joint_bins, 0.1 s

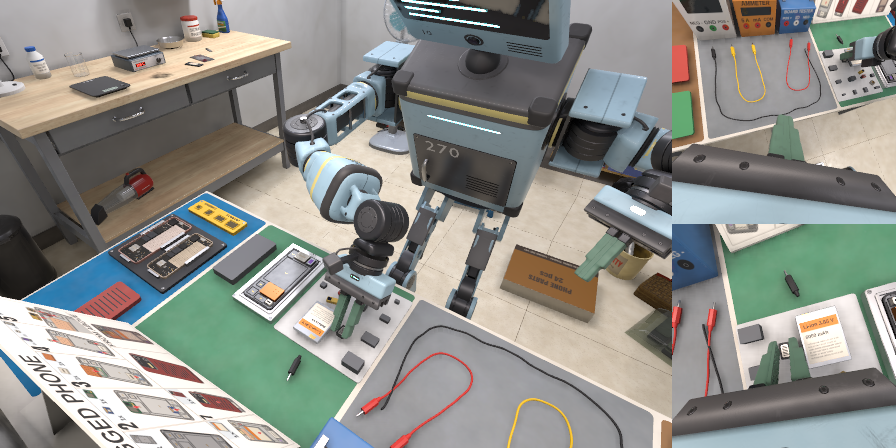R joints 114 8 -89 75 -125 79 73, 654 -4 884, 51 -3 -86, -5 -100 0, 15. L joints 94 81 -41 134 86 -74 -153, 457 305 1042, 58 -27 -77, -44 -90 -1, 0. Torso joints 373. Base. Camera 984 209 1452, -63 -44 -64, -57 82 0

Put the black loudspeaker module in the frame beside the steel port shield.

131 129 130 131 130 131 128 25 128 128 128 128 128 128 128 0 128 128 128 128
